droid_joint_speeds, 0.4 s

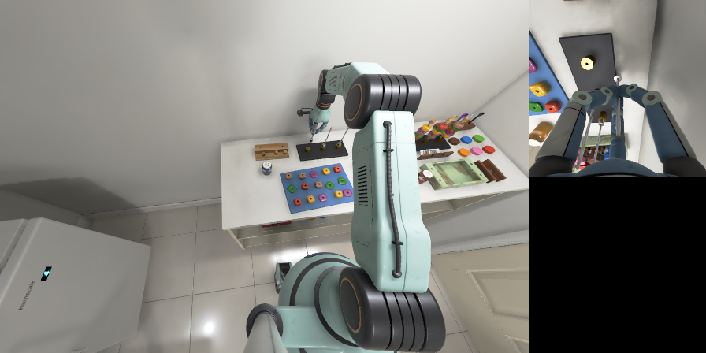R joints 2 56 62 0 58 25, 647 -24 94, 0 -1 -100, 90 -44 0, 0, tips 0 -8 146, 7 4 147, -7 4 147. Torso joints 317. Base. Camera 35 211 731, 49 0 -87, 1 -100 0

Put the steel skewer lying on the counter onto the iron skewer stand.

[0.00, -0.03, 0.00, 0.00, 0.03, 0.00, 1.00, 0.000, 0.000, 0.000, 0.000, 0.000, 0.000, 0.000, 0.000, 0.000, 0.000, 0.000, 0.000, 0.000]
